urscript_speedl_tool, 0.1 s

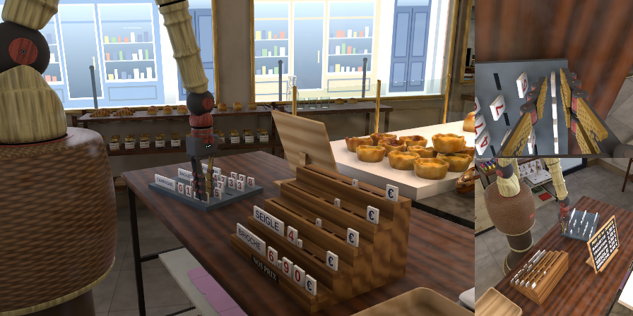R -109 420 1202, 1 100 1, -73 1 -68, 21. Base. Camera 473, -1 25 97, 100 2 0

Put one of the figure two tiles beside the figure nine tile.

speedl(in_tool([0.000, -0.002, 0.006, 0.00, 0.00, 0.00]), a=5)
rq_move(255)
set_base([0.000, 0.000, 0.00])
